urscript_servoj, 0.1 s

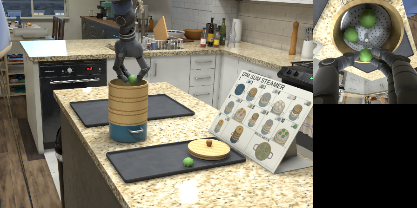R joints 101 60 -110 121 -56 2 2, 685 -246 245, 16 36 -92, -85 52 5, 29, tips 0 -26 177, 15 25 178, -15 26 178. Torso joints 923. Base. Camera 501 -1705 583, 18 94 -29, 98 -18 3
servoj([1.7695, 1.0550, -1.9143, 2.1075, -0.9747, 0.0368, 0.0276])
rq_move(207)
set_thumb([0.000, -0.026, 0.177])
set_index([0.015, 0.025, 0.178])
set_middle([-0.015, 0.026, 0.178])
set_torso([0.923])
set_base([0.000, 0.000, 0.0000])

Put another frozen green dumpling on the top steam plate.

servoj([1.7413, 1.0490, -1.9191, 2.0951, -0.9557, 0.0232, 0.0051])
rq_move(231)
set_thumb([0.000, -0.022, 0.175])
set_index([0.015, 0.022, 0.178])
set_middle([-0.015, 0.023, 0.178])
set_base([0.000, 0.000, -0.0002])
